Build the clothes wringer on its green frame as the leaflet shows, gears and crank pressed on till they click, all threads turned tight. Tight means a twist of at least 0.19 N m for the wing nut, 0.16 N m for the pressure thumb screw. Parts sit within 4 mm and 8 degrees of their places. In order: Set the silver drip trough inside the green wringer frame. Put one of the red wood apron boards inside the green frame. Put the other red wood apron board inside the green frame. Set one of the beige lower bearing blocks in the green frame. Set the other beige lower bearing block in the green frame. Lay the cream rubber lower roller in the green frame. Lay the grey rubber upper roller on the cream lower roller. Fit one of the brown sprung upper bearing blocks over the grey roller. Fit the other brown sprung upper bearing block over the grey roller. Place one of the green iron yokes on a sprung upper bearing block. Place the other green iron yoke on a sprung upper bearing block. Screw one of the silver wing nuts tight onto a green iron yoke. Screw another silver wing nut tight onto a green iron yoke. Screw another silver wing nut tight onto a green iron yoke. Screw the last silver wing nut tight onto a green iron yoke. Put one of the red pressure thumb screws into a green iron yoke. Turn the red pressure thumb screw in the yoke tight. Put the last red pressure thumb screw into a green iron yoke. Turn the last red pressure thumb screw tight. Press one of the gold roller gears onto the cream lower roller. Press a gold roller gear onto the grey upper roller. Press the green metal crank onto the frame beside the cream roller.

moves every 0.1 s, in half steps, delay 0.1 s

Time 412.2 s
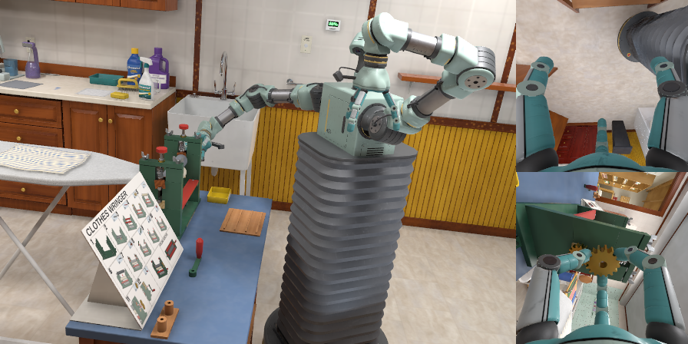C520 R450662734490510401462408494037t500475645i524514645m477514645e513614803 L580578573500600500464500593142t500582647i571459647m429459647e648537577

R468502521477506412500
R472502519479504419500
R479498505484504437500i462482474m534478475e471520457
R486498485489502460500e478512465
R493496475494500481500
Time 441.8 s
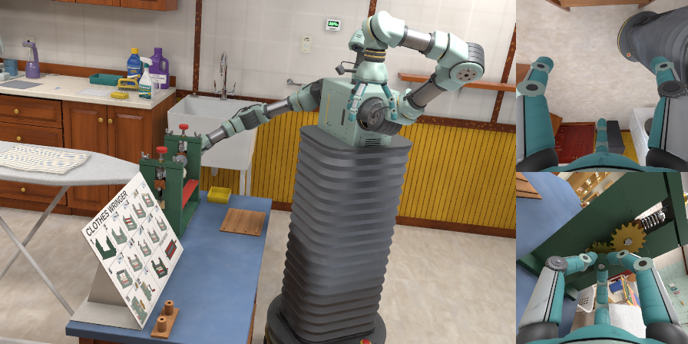C520 R442675725492502400411456507016t500484645i513509645m487508644e506639800 L586578602500600500462500593142t500582647i571459647m429459647e654537607

Rt500528482i466480470m532481472
hold
hold
hold
Ri469479472m530482475
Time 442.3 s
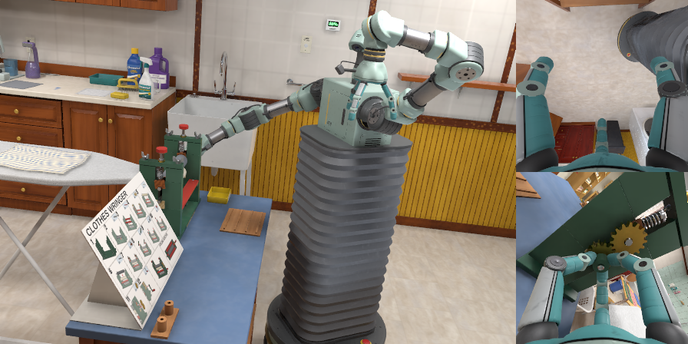C520 R441675724491502400411456507015t500483645i511510644m488507642e505639799 L586578603500600500463500593142t500582647i571459647m429459647e653537607

hold
R504496481
R506496492
R507496505
R508496513
R508496513
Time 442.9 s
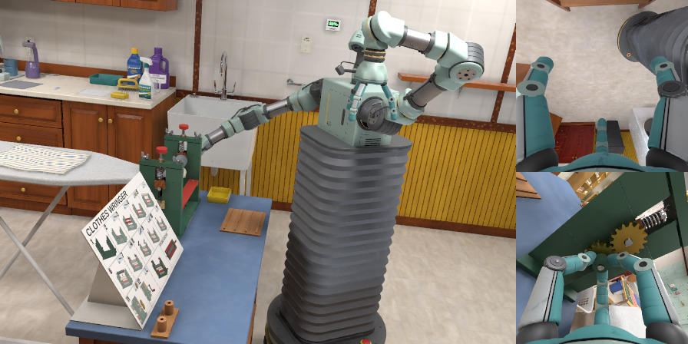C520 R441675724492502400411456506015t500482645i511510644m489507642e505639799 L586578602500600500462500593142t500582647i571459647m429459647e654537607

hold
hold
hold
Rt500516492i483488488m518489489
Rt500499500i500499500m501500500
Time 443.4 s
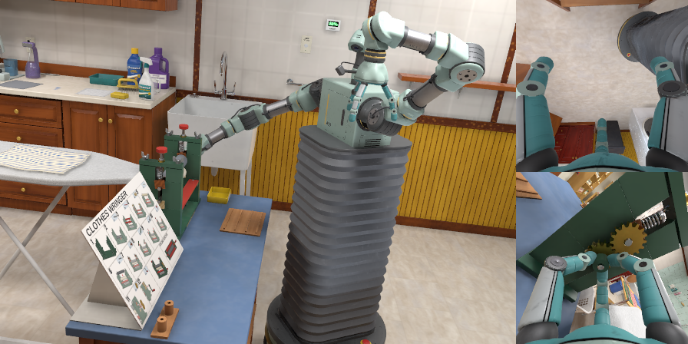C520 R441675724492502400411456506015t500483645i511510644m488508643e506639801 L586578601500600500462500593142t500582647i571459647m429459647e655537607

Rt500498500i501500500m499500500
Rt500498499i502501499m499501499
Rt500497500i502501499m499501499
Rt500492501i509504501m493503500
Rt500484501i517507502m483509501
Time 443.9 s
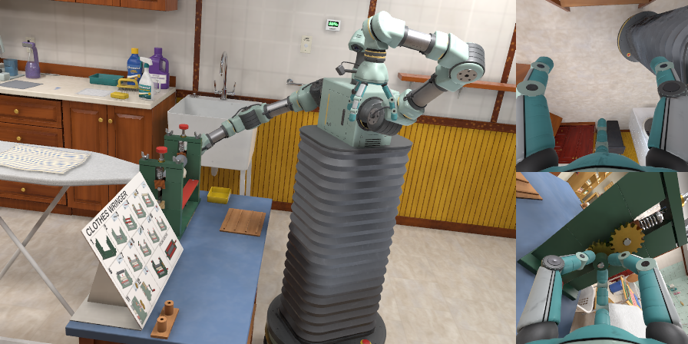C520 R442674726492502400411456506022t500479645i513512644m484510644e506639801 L586578602500600500462500593142t500582647i571459647m429459647e654537607

Rt500486501i516506502m483509502
Ri511504501m489506502
Ri506502500m496502501
Ri503501500
Rt500499500
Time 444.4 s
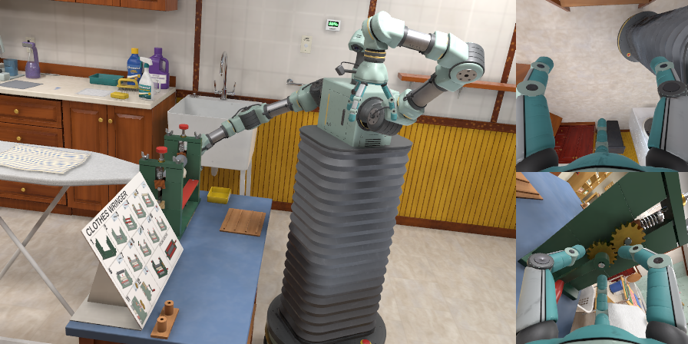C520 R442675726492502400411456506058t500463646i531518646m468519646e506639801 L586578602500600500462500593142t500582647i571459647m429459647e654537607

R506496516
R510494544
R523480571
R541458583
R554440580
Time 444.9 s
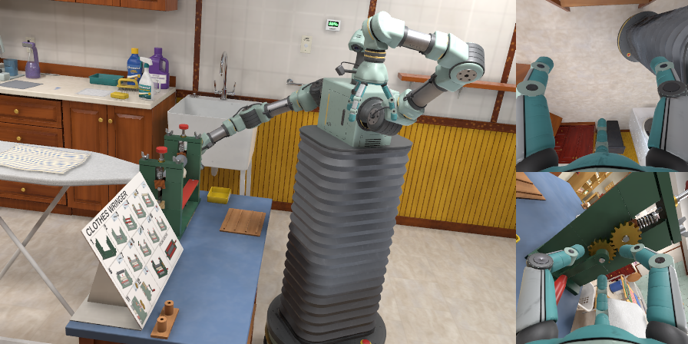C520 R443674731492502400411456506059t500462646i532519646m468519646e508638806 L586578602500600500462500593142t500582647i571459647m429459647e654537607

R556436567
R544448546
R527468524
R511488508
hold
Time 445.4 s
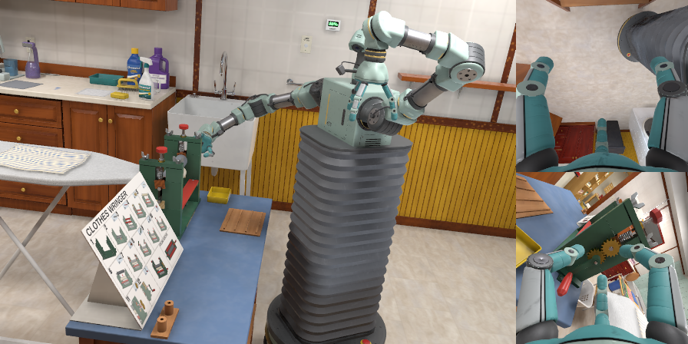C520 R452664744492502400411456507059t500462646i532519646m468519646e516629824 L586578602500600500462500593142t500582647i571459647m429459647e654537607

hold
hold
hold
hold
hold
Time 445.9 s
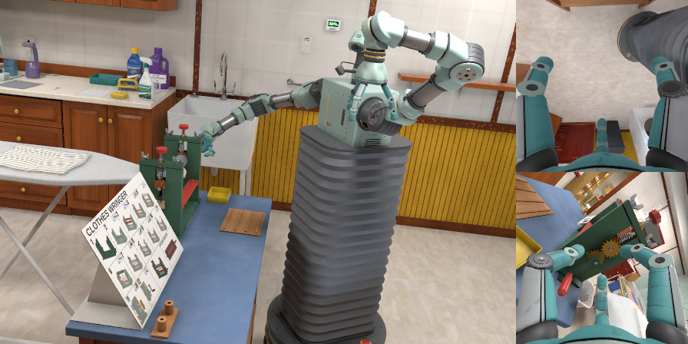C520 R452663744492502400411456506059t500462646i532519646m468519646e516629825 L586578602500600500462500593142t500582647i571459647m429459647e654537607

hold
hold
hold
hold
hold
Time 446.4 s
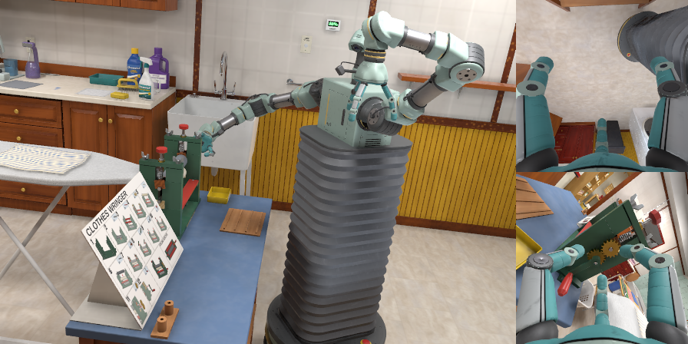C520 R452664744492502400411456506059t500462646i532519646m468519646e516629825 L586578602500600500462500593142t500582647i571459647m429459647e654537607

hold
hold
hold
hold
hold
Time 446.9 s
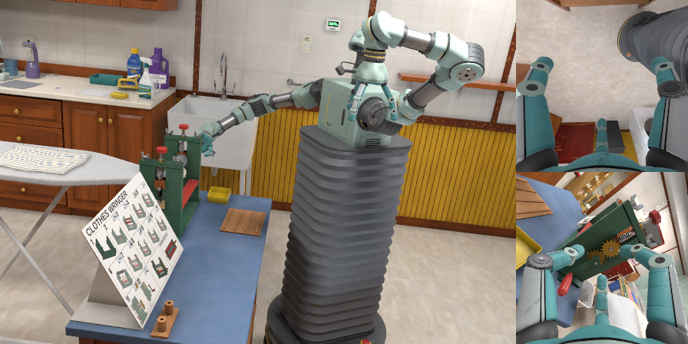C520 R452663744492502400411456506059t500462646i532519646m468519646e516629825 L586578602500600500462500593142t500582647i571459647m429459647e654537607

done
